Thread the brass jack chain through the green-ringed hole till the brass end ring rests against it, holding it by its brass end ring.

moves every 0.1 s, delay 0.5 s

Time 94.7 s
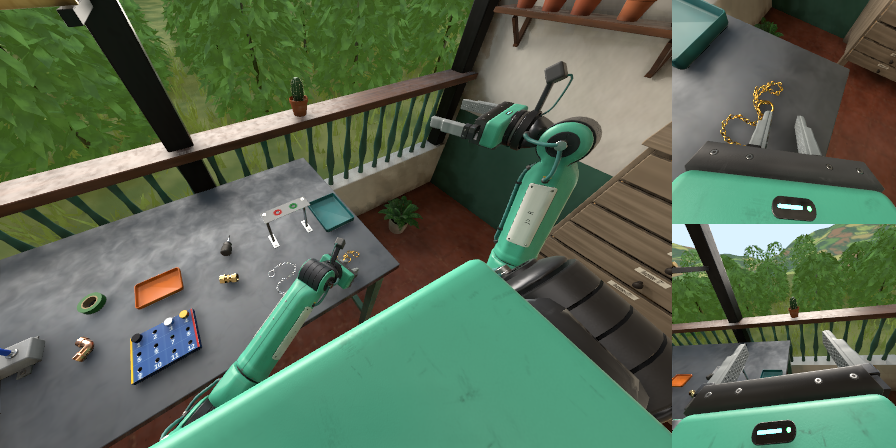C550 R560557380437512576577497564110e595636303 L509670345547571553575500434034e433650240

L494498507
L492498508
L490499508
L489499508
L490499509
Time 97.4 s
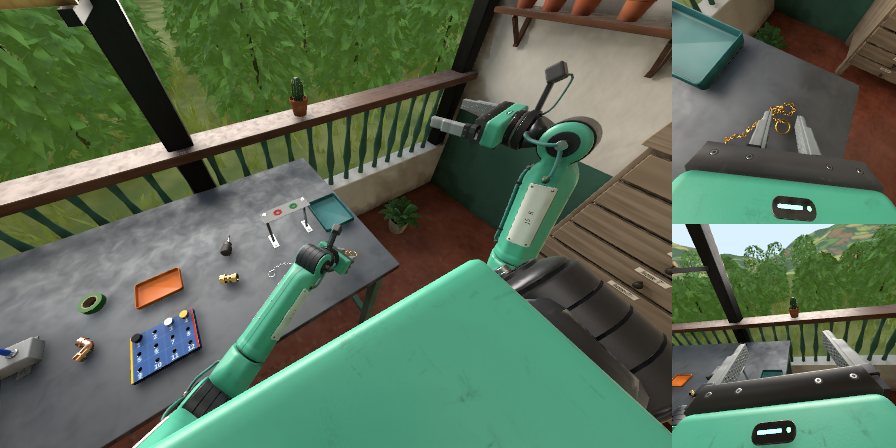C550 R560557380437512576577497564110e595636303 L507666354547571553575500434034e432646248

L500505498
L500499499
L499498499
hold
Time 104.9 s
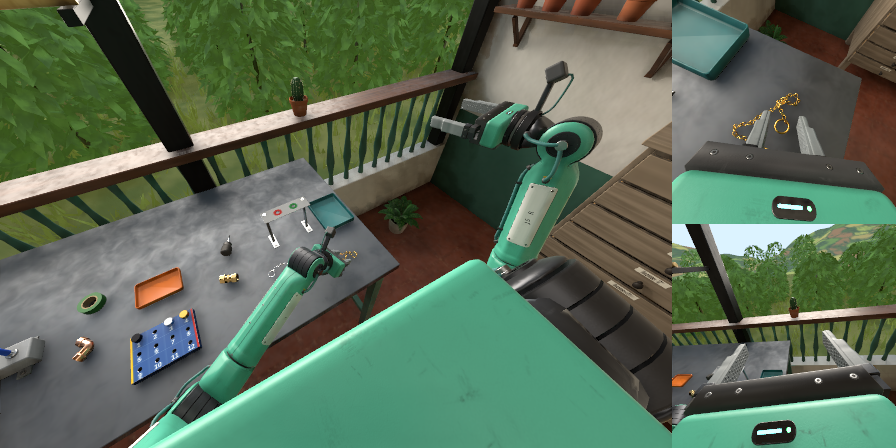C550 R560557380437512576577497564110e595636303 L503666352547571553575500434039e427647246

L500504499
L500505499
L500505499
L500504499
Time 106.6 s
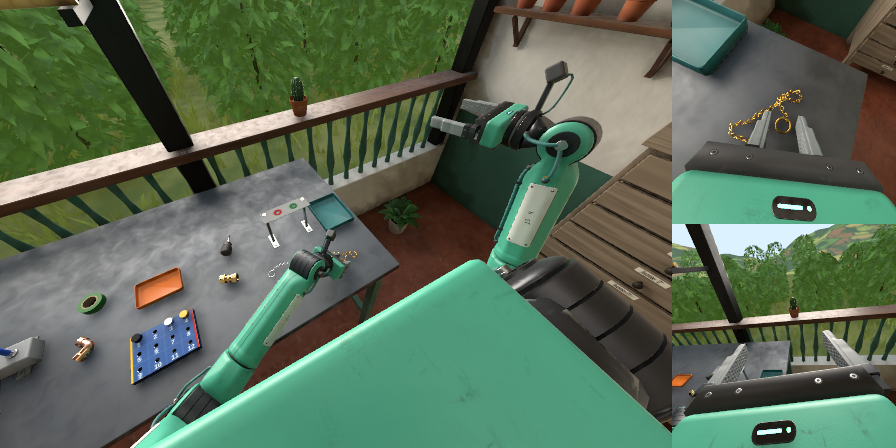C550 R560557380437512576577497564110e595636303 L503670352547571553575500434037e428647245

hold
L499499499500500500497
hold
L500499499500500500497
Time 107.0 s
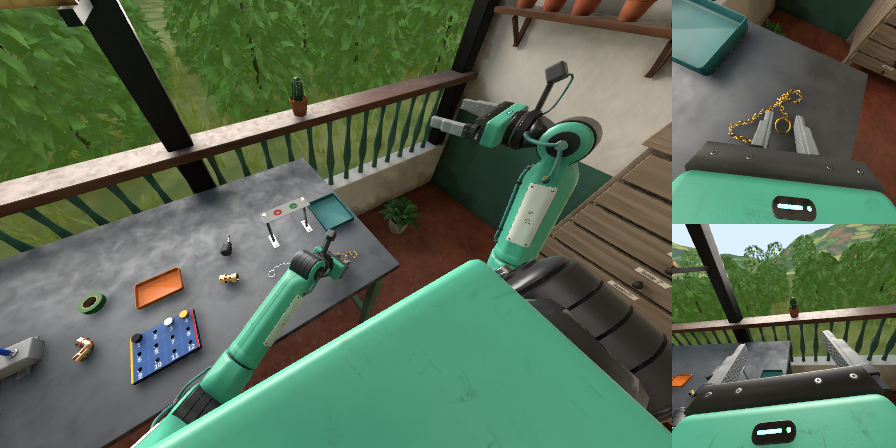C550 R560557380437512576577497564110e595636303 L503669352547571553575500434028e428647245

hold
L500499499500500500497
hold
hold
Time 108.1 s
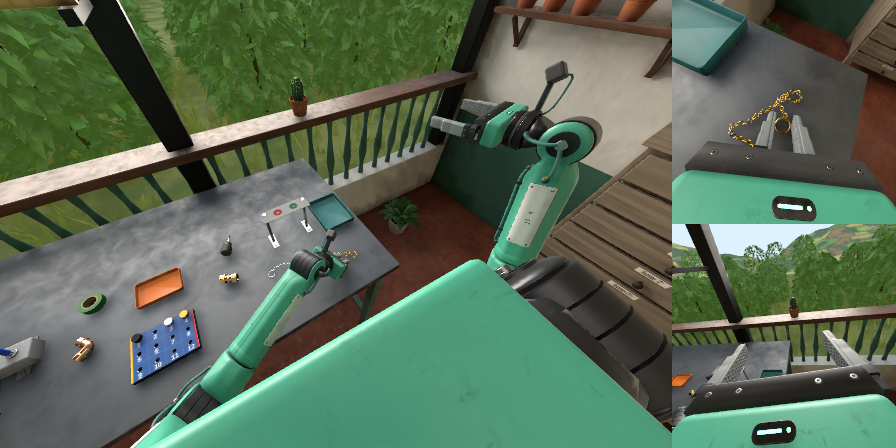C550 R560557380437512576577497564110e595636303 L503667352547571553575500434023e428647246

L493450511503500501500
L493450510503500500500
L493450510503500500500e490478528
L493451509503500501500e484473531
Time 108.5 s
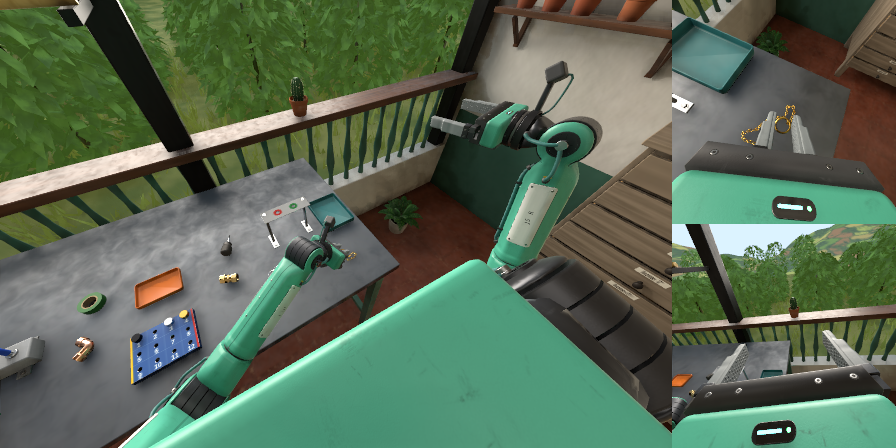C550 R560557380437512576577497564110e595636303 L502647354547570554575501433023e426643253

L495453506503500501500
L497455503
L499461501502500500500e493478521
L500468499502500500500e487477519
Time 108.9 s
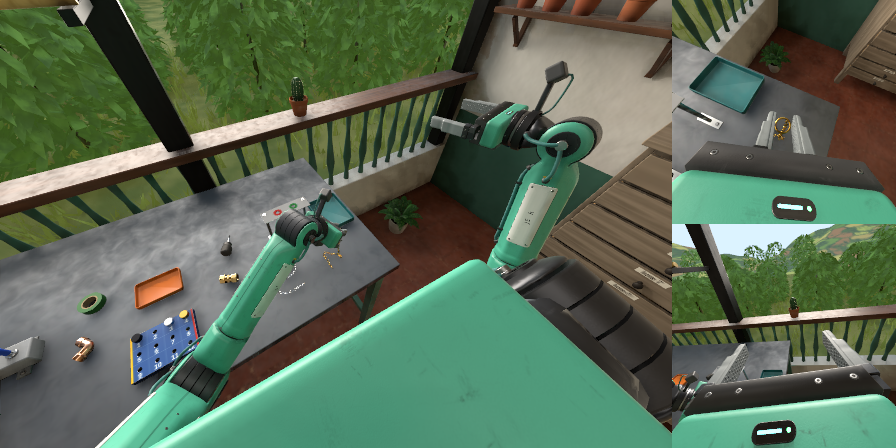C550 R560557380437512576577497564110e595636303 L499626359546568557574505433023e424636264

L499476499502500501500e491482514
L499481499
L500485499501500500500
L500487499
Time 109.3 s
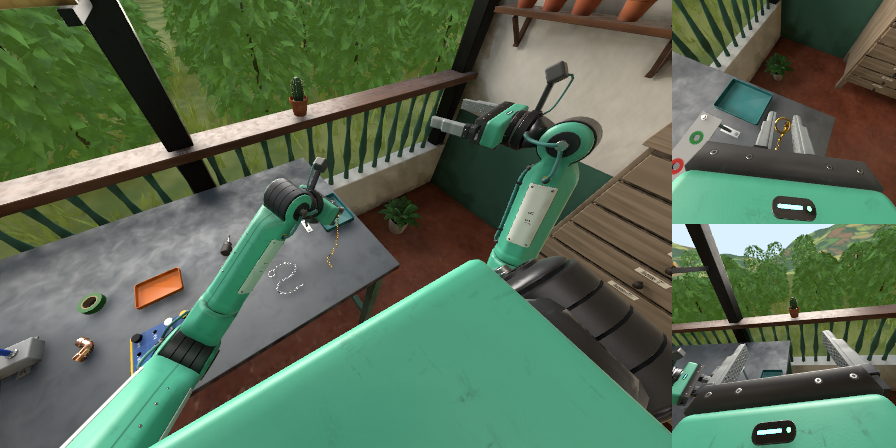C550 R560557380437512576577497564110e595636303 L497609361546567558574507433023e420625274

L500490498
L500492498
L499493498
L499493499
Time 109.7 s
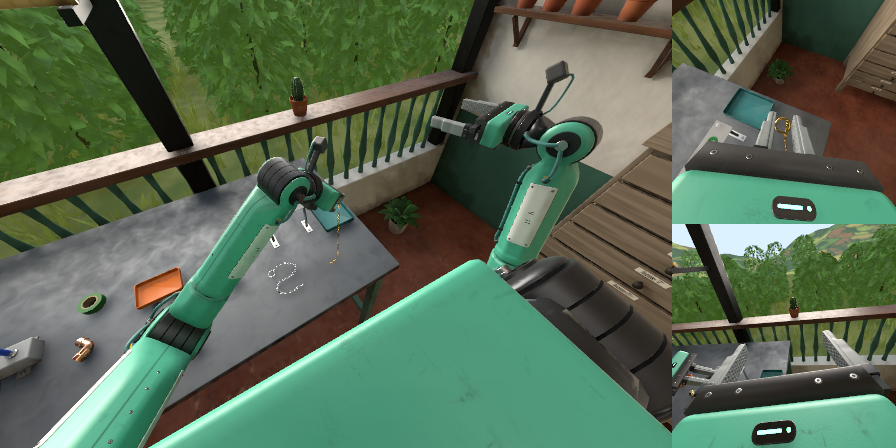C550 R560557380437512576577497564110e595636303 L497600361545566560574509434023e418620278

L499493499
L500491499
L500482499e498488509
L499471499e490474516
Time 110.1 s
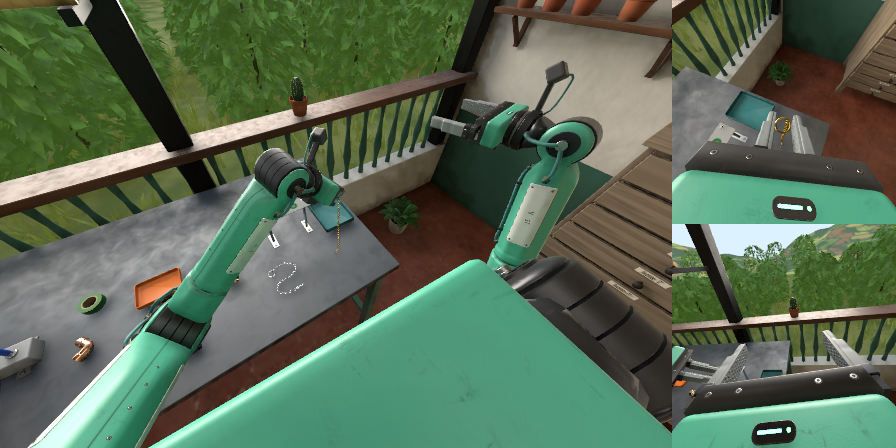C550 R560557380437512576577497564110e595636303 L498596361545566560574510434023e418618280

L499458499e492466520
L499450499e498464521
L498447499e492455522
L496447501e492453520
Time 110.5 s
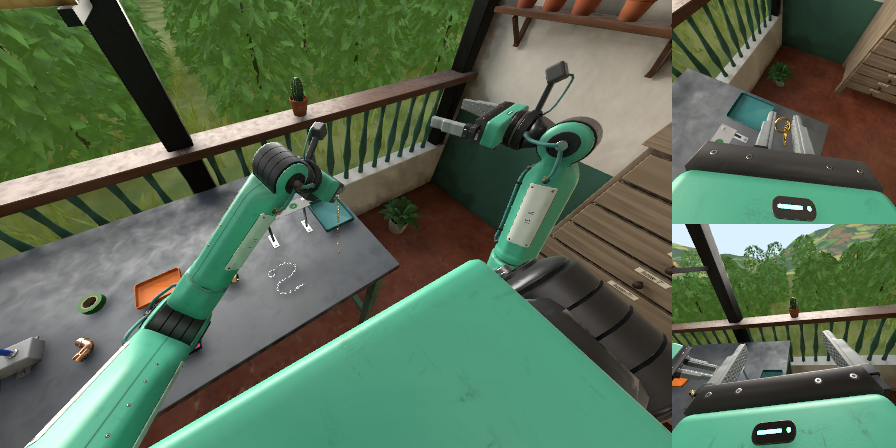C550 R560557380437512576577497564110e595636303 L498593361545566560574510434023e417615282

L491450503
L489456505
L484468508
L479481510
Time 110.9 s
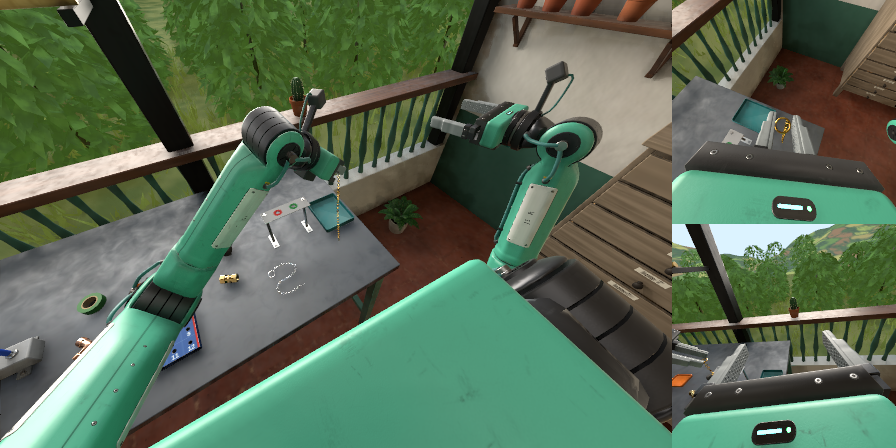C550 R560557379437512577577497564110e595636303 L497574361545566560574510434023e414598291

L473491513
L469496516e488500496
L466499518e487502495
L466499518e486500495
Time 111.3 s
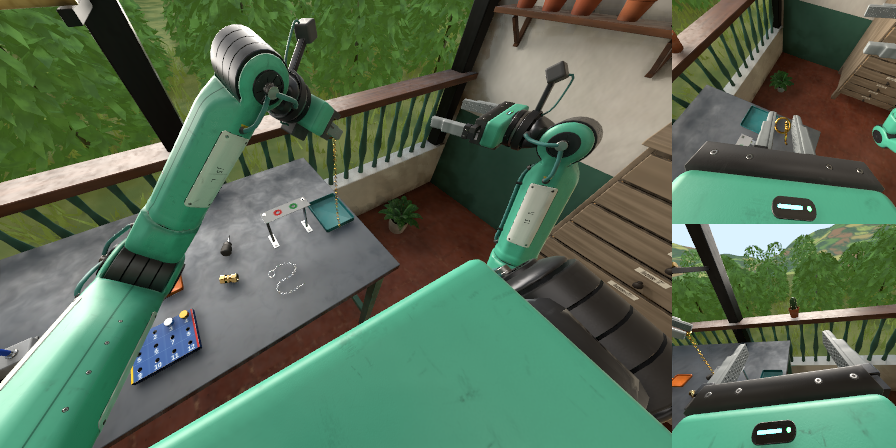C550 R560557379437512577577497564110e595636302 L493554364545566560574510433023e412584296

L466499518501499500500e487498496
L468499517e489499496
L472499514
L476499511
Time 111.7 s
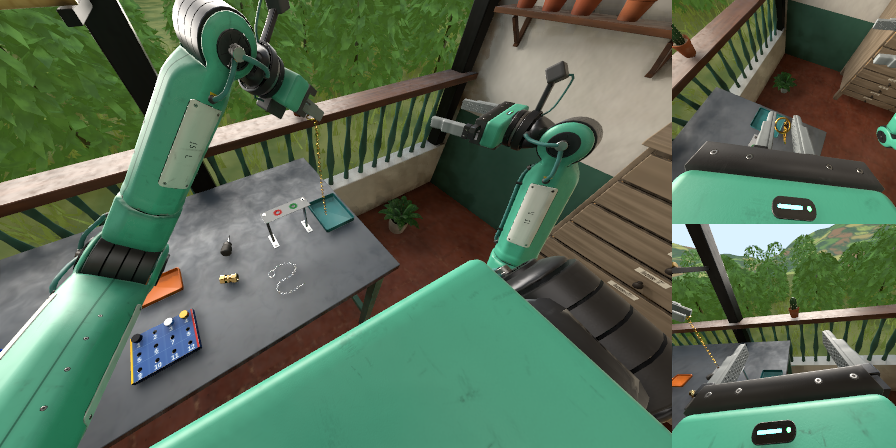C550 R560557379437512576577497564110e595636302 L482551370545566560574510433023e407582295

L482499508
L487499506
L491499503
L494499501
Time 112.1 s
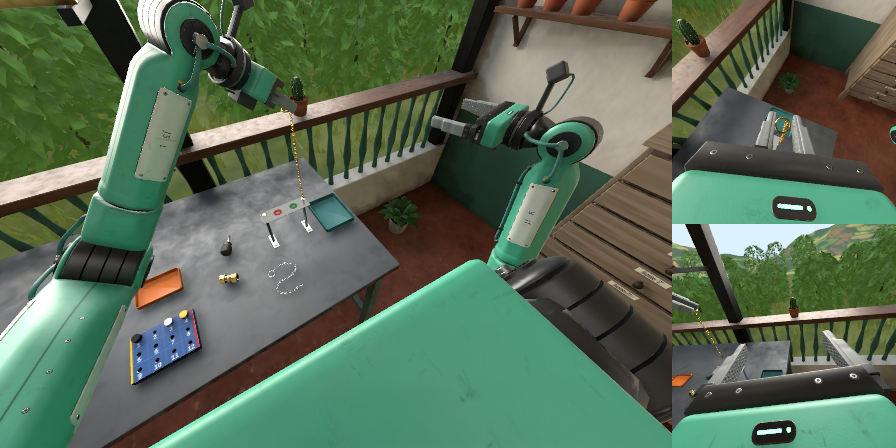C550 R560557379437512576577497564110e595636302 L467551379545566561574510434023e402581293

L497499500
hold
hold
hold
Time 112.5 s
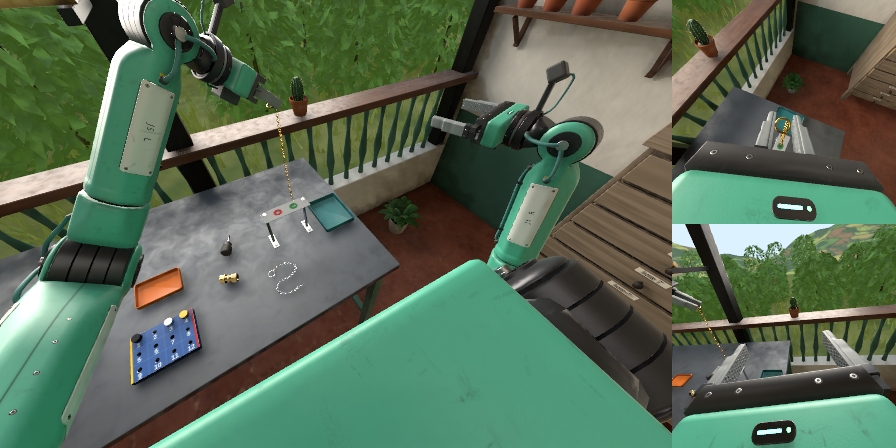C550 R560557379437512576577497564110e595636302 L461551382545566561574510434023e399580292

hold
hold
L500499497
hold
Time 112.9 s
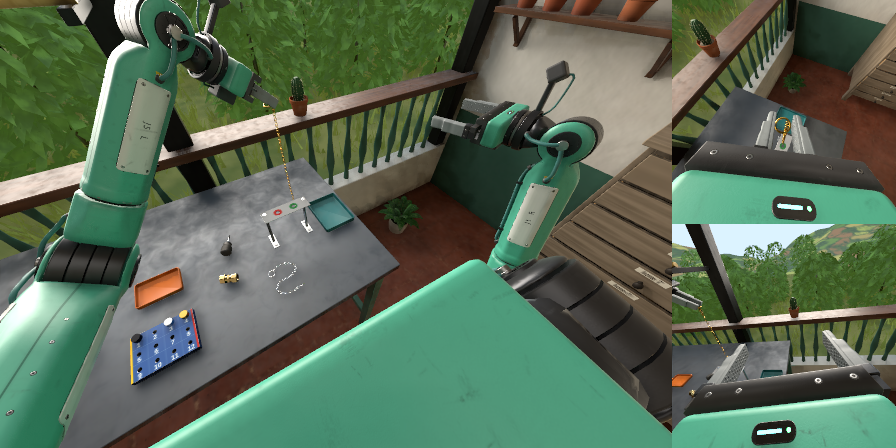C550 R560557379437512576577497564110e595636302 L460551383545566561574510434023e399580292

hold
hold
hold
hold
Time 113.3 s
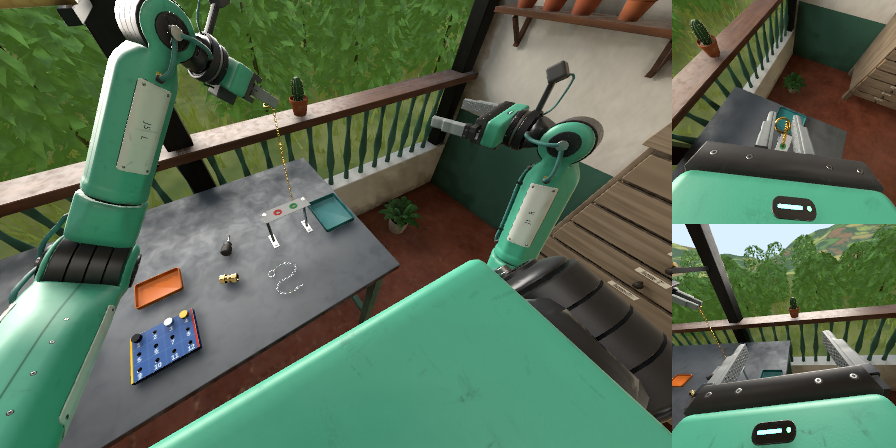C550 R560557379437512576577497564110e595636302 L460551383545566561574510434023e399580292

hold
hold
hold
hold
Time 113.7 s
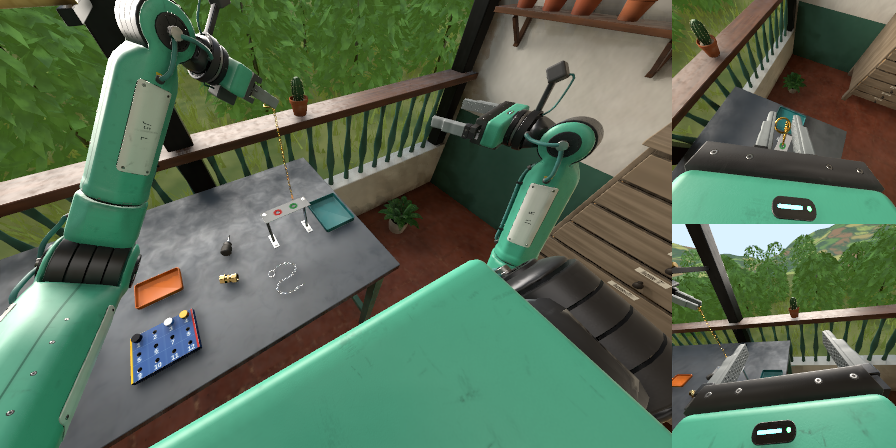C550 R560557379437512576577497564110e595636302 L460551382545566561574510434023e399580292

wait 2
L499500498
L499502498
L499503499
L499503499
L499503499
L499503498
L499503498
L500504498
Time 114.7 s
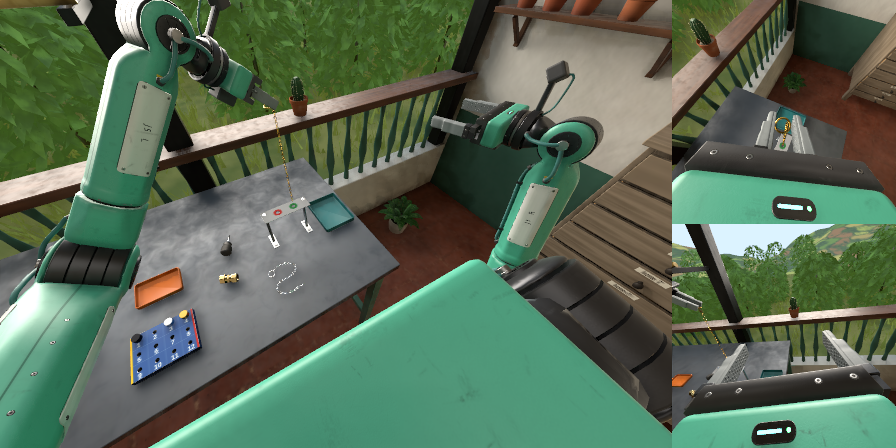C550 R560557379437512576577497564110e595636302 L460552382545566561574510434023e399581292

L500507498
L499510498
L499512499
L500512499
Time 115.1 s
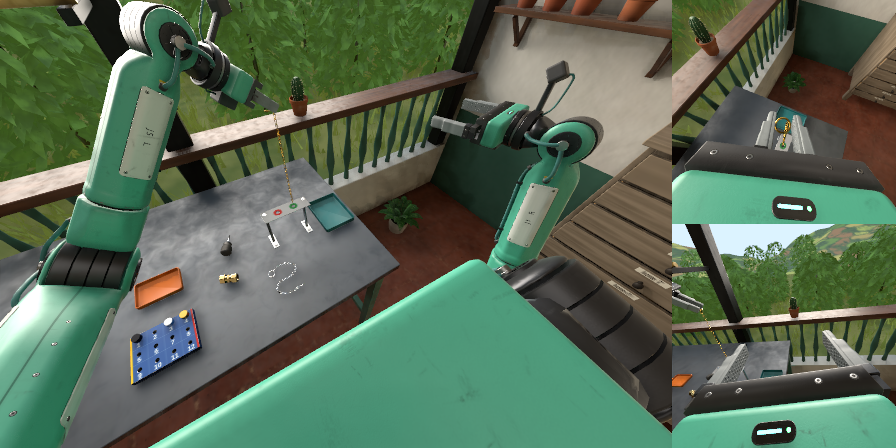C550 R560557379437512576577497564110e595636302 L460554383545566561575510434023e399582292

L500511498
L499511497
L499512498e503510498
L499511499
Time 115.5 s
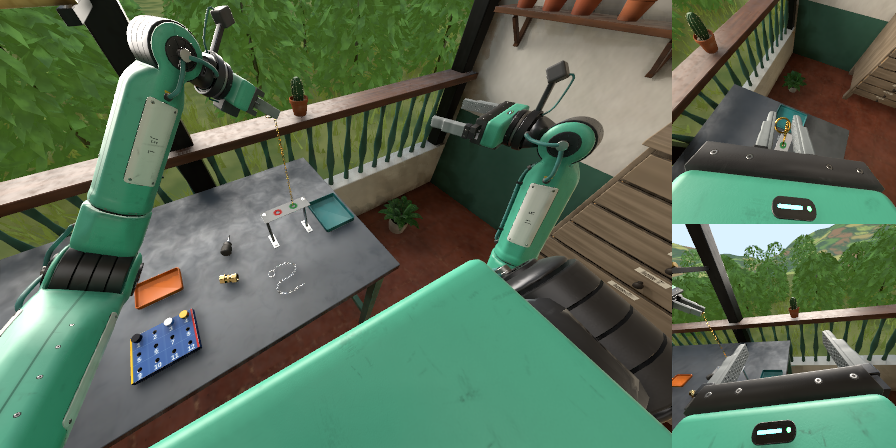C550 R560557379437512576577497564110e595636302 L460559383545566561575510434023e398585290

L500507498
hold
hold
hold
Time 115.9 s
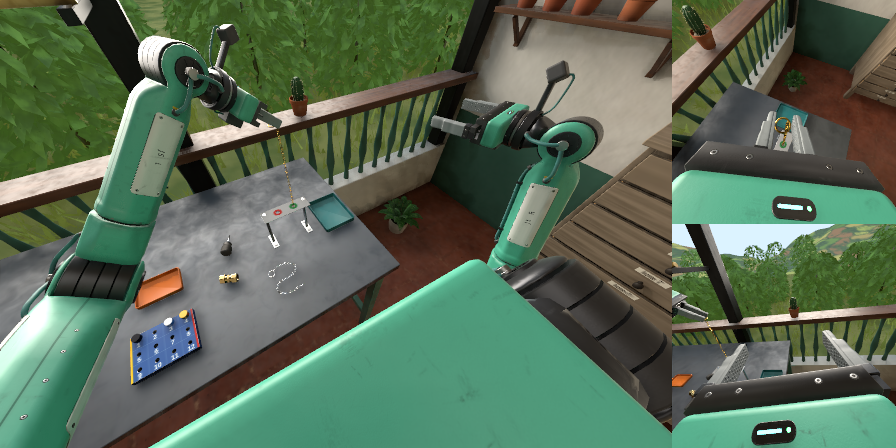C550 R560557379437512576577497564110e595636303 L460564383545566561575510434023e398589289

hold
hold
hold
hold
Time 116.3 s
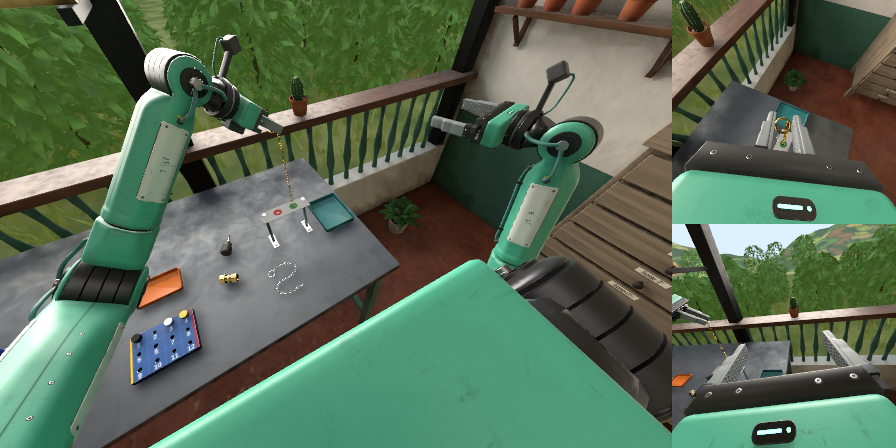C550 R560557379437512576577497564110e595636303 L460566383545566561575510434023e398591288

hold
L500508499
L500519499499501499500
L499531498498501499500
L499539498498500499500
L500543498e503527487
L500544498499500499500e504527487
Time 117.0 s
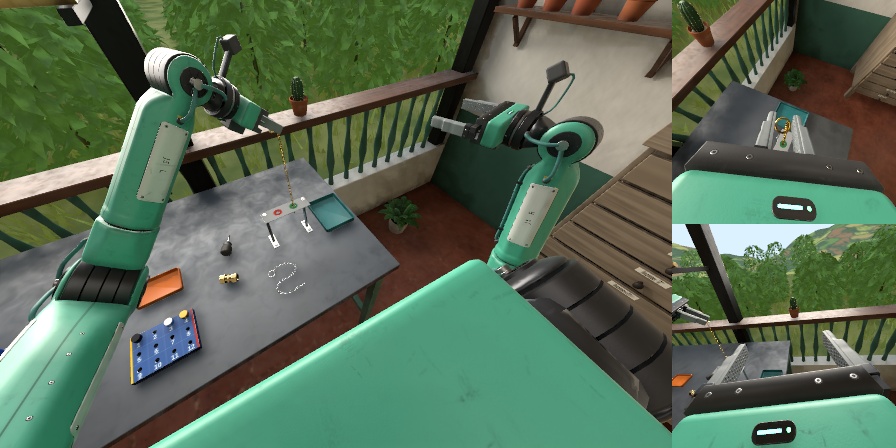C550 R560557379437512576577497564110e595636303 L460566383545565561575510434023e398592288

L500543498498500499500e503525486
L499543498498500499500e503522487
L499543498498500499500e503521487
L499543498498500498500e504520487
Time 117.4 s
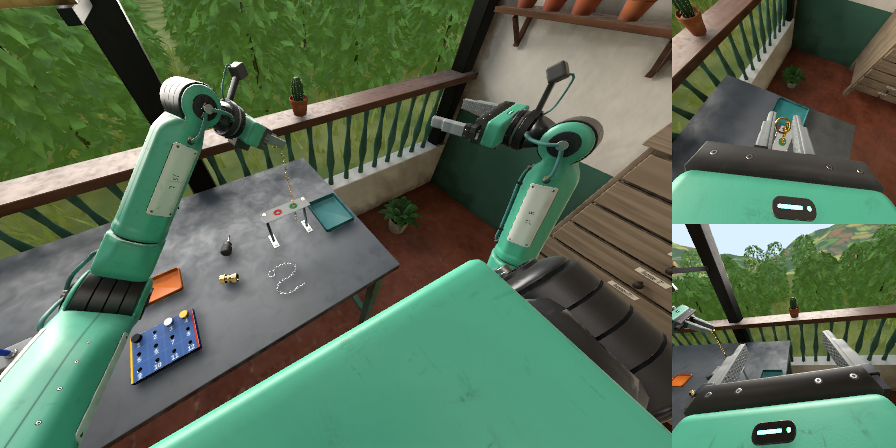C550 R560557379437512576577497564110e595636302 L460581383546566559574508434023e398601283

L500543498e505519487
L500542498498500499500e505518488
L499537498
L499530498499499499500
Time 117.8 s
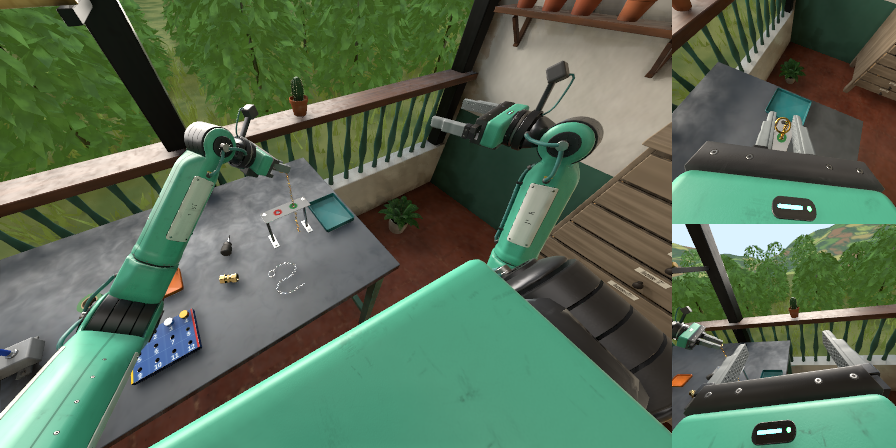C550 R560557379437512576577497564110e595636302 L460603383547567557574504433023e399611277

L499522498
L500516498499500500500
L500507499
L500501499
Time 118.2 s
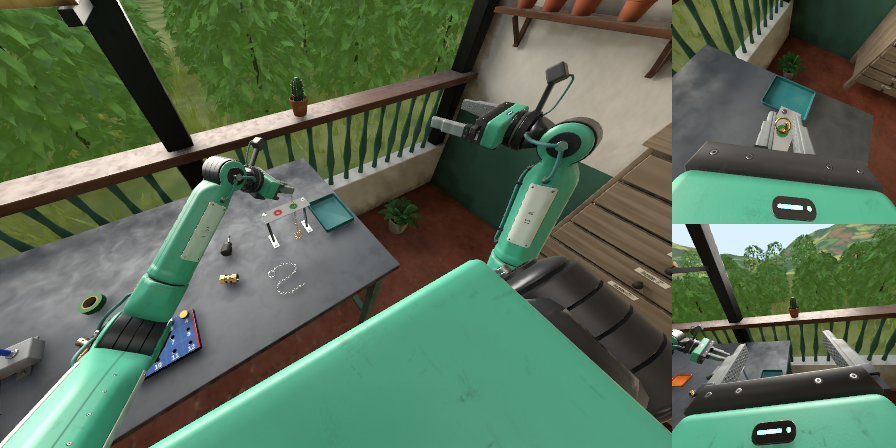C550 R560557379437512577577497564110e595636303 L460619383548568555574501433023e401619272

hold
hold
hold
hold
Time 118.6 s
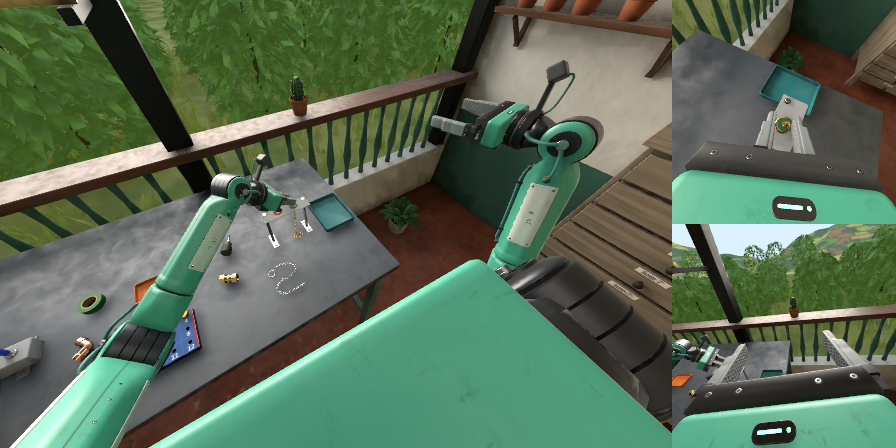C550 R560557379437512576577497564110e595636303 L460628383548569554575500433023e402621270

L499499498
L499501498
L500504498
L500505499
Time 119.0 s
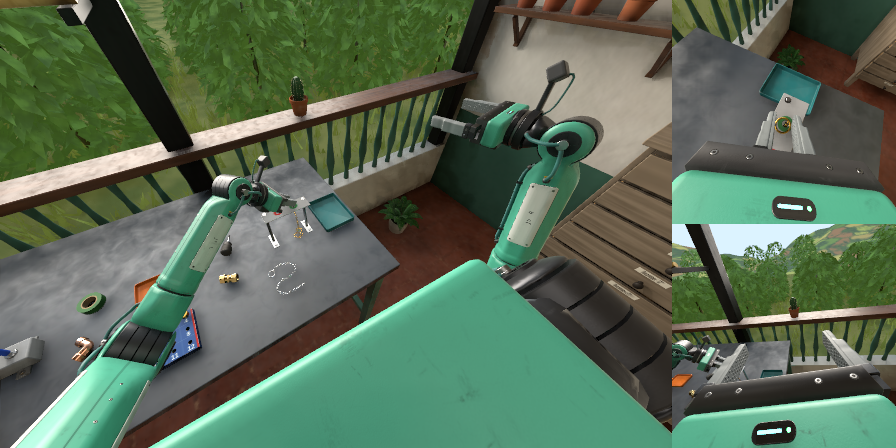C550 R560557380437512576577497564110e595636303 L460629383548569554575500433023e402621270

L500505499
L500505498
L500505498
L499505499
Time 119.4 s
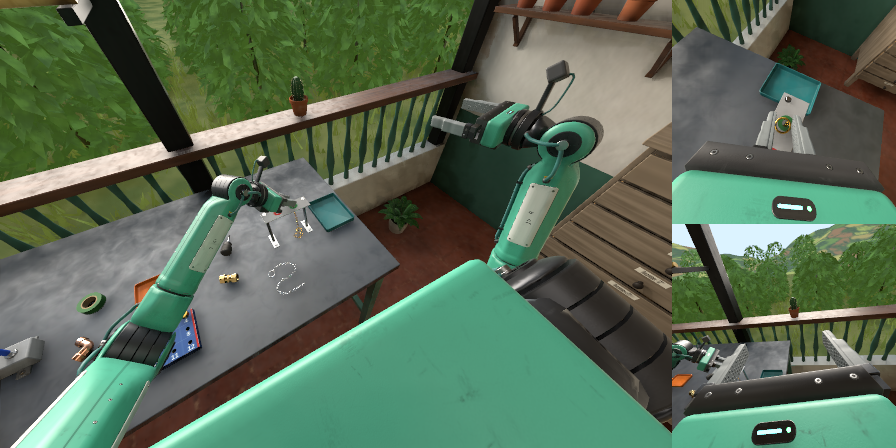C550 R560557380437512576577497564110e595636303 L460630383548568554575500433023e402622270

L499499499
hold
hold
L500499498
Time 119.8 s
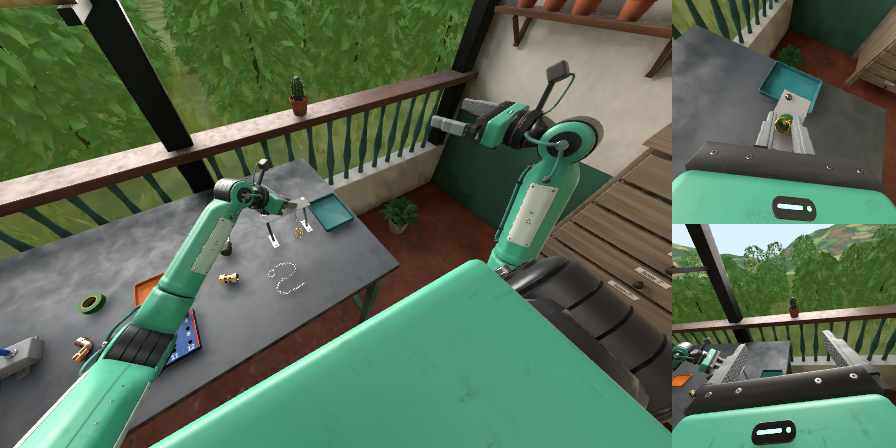C550 R560557380437512576577497564110e595636303 L460632383548568555575500433023e402623269

hold
hold
L500499499500500500521
hold
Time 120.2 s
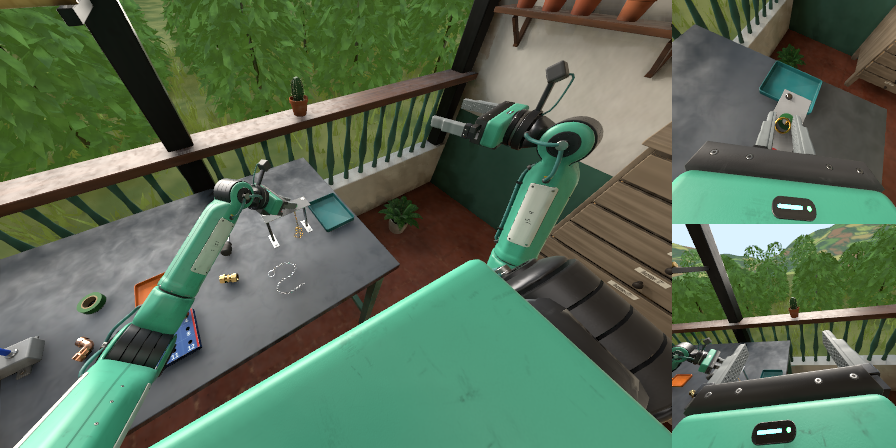C550 R560557380437512576577497564110e595636303 L460632383549568554575500433023e402622269

hold
L499499499
hold
L499498499
